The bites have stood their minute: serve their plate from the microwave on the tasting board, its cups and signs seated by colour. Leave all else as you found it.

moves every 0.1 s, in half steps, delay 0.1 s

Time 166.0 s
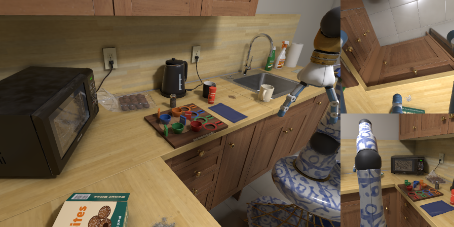C530 R608572385500600500482500402142t500418647i571541647m429541647e669551420

hold
B502501500
B507505500
B514510500
B522514500
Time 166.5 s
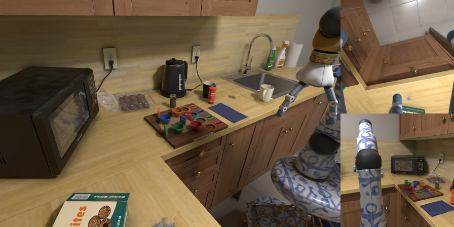C530 R605572383500600500482500402142t500418647i571541647m429541647e665551418

B528518500
B533522500
B538525501
B543529501
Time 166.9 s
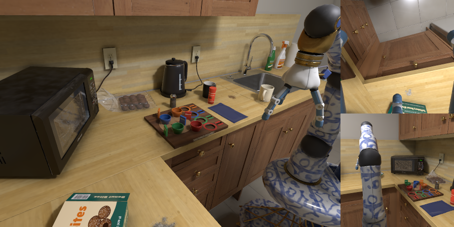C530 R589572377500600500482500402142t500418647i571541647m429541647e649551412

B546531500
B547531500
B547531500
B547531500
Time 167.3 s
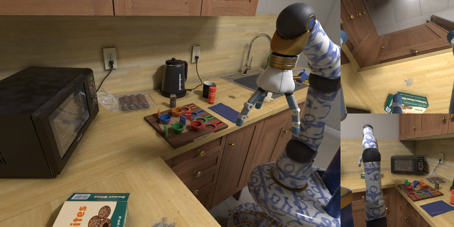C530 R566572367500600500482500402142t500418647i571541647m429541647e626551402

B545530501
B543528501
B539525500
B534522500
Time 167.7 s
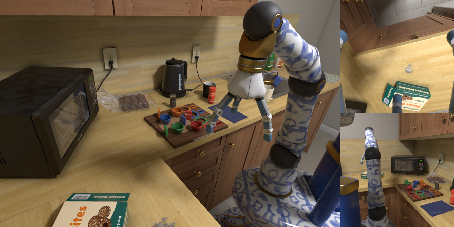C530 R545572359500600500482500402142t500418647i571541647m429541647e605551394

B527518500
B521515500
B514509500
B507504500
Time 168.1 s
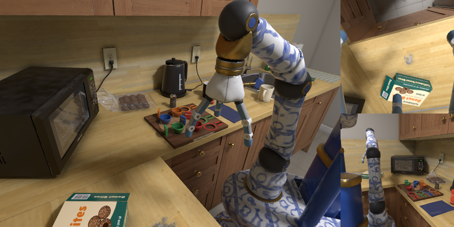C530 R534572354500600500482500402142t500418647i571541647m429541647e595551389

hold
hold
hold
hold
hold
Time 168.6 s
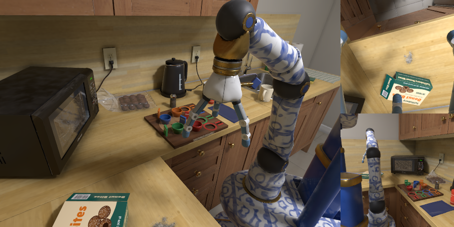C530 R534572354500600500482500402142t500418647i571541647m429541647e594551389

hold
Re506490503
Re509482506
Re511478508
Re513476508
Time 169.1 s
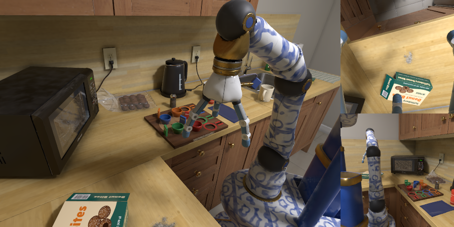C530 R534572354500600500482500402142t500418647i571541647m429541647e596548390

R500500500e513472508
R500502500e513470508
Re515468509
Re515464509
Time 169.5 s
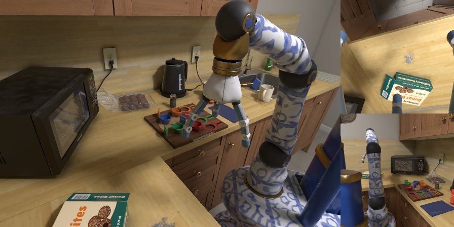C530 R534572354500600500482500402142t500418647i571541647m429541647e598544391

Re513462508
Re513460508
Re513458508
Re511458508
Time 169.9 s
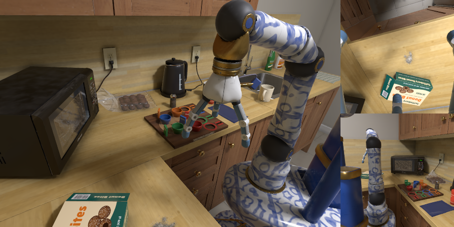C530 R534572354500600500482500402142t500418647i571541647m429541647e601533394

Re511458506
Re509458506
Re507458505
Re507458505
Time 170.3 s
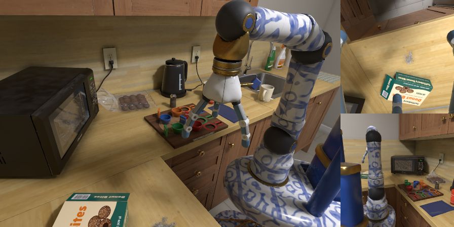C530 R534572354500600500482500402142t500418647i571541647m429541647e603524395

Re506458503
Re506460503
Re504460503
Re502460502
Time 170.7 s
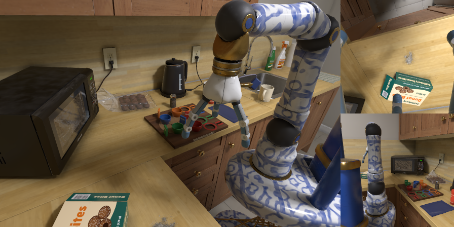C530 R534572354500600500482500402142t500418647i571541647m429541647e604517395

Re502460502
R500498500e502460500
Re500460500
Re500460500
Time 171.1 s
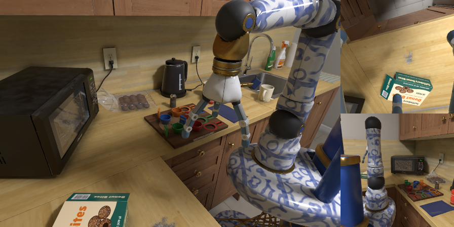C530 R534572354500600500482500402142t500418647i571541647m429541647e604506396

Re498460500
Re498466500
R500498500e498474498
Re500480498
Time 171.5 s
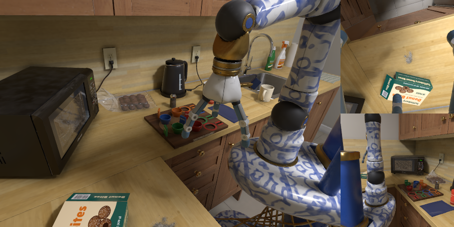C530 R534572354500600500482500402142t500418647i571541647m429541647e604498395

hold
Re500488500
hold
R500498500
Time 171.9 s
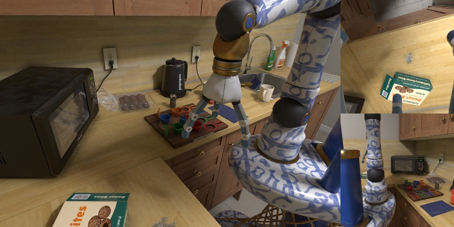C530 R534572354500600500482500402142t500418647i571541647m429541647e603496395

hold
hold
hold
R502504525500514500500t500505500i495497500m505497500
R504510554500530500500t500511500i491495500m509495500
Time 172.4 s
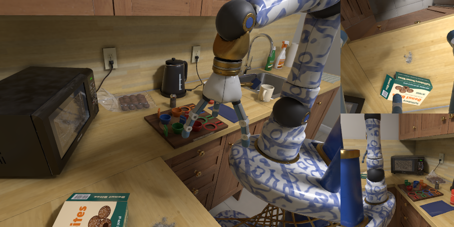C530 R534572356500600500478500403142t500419647i569540647m431540647e604496396

R508516579500542500500t500511500i490494500m510494500
R509520595500550500500t500509500i491495500m509495500
R508522601500554500500t500507500i491495500m509495500
R508522601500556500500t500505500i491495500m509495500
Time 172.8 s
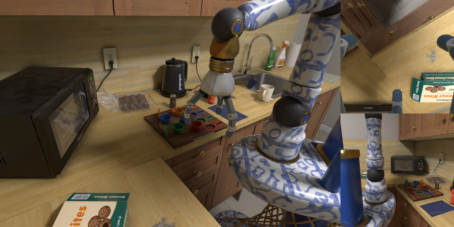C530 R536577376500600499444499417116t500433647i557533647m443533647e611496401

R509522603502558498500t500505500i497498500m503498500
R510520601502556498500t500506500i497498500m503498500
R507520603502556500500t500501500i499500500m501500500e510498512
R508522601502556500500t500505501i486492500m514492500
